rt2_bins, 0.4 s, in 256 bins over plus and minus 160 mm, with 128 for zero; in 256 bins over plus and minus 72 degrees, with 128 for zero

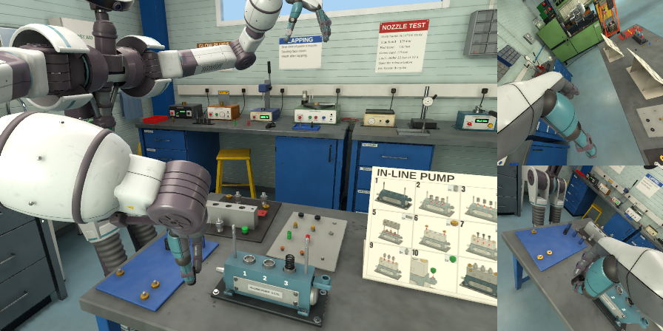R 555 -378 137, -1 0 -100, -40 92 0, 11, tips 22 42 153, 33 74 154, 9 73 154. L 635 370 638, -1 0 -100, -96 -27 1, 119, tips 21 14 152, 30 -130 154, 6 -130 154. Base. Camera 873 -817 540, -36 88 -32, 93 37 -3

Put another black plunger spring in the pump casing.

0 188 169 140 128 128 106 255 128 128 128 128 128 128 128 128 128 128 128 128 128 128 128 0 128 128 128 128 128 128 128 128 128 128 128 128
